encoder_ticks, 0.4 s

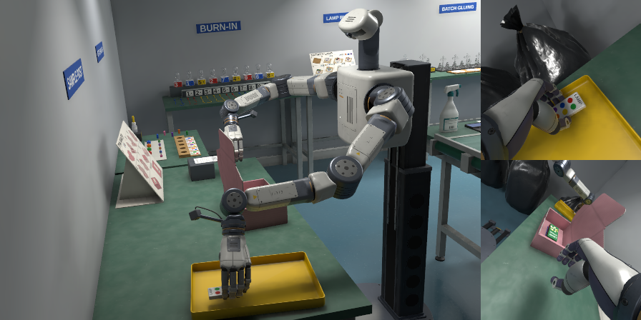R joints 76 68 -87 97 128 -58 -72, 497 -255 941, 2 18 -98, 9 98 18, 36, tips 15 22 124, 21 72 125, 4 72 125, -12 73 122, -27 75 109. L joints 58 35 -43 44 17 -79 89, 689 530 847, 12 -2 -99, -11 -99 1, 35, tips 16 -22 124, 21 -72 125, 4 -72 125, -13 -71 121, -28 -69 109. Torso joints 702. Base. Camera 815 1592 1544, -16 -94 -31, -98 19 -7
2917,2818,1055,3150,3510,1384,1232,36,15,22,124,21,72,125,4,72,125,-12,73,122,-27,75,109,2704,2448,1555,2554,2244,1153,3064,35,16,-22,124,21,-72,125,4,-72,125,-13,-71,121,-28,-69,109,702,0,0,2048

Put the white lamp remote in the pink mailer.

2918,2818,1055,3150,3510,1384,1232,35,16,21,124,21,72,125,4,72,125,-12,74,122,-27,75,109,2610,2575,1570,2932,2313,1003,3076,20,16,-34,122,21,-66,124,4,-68,123,-13,-71,122,-28,-69,109,702,0,0,2048
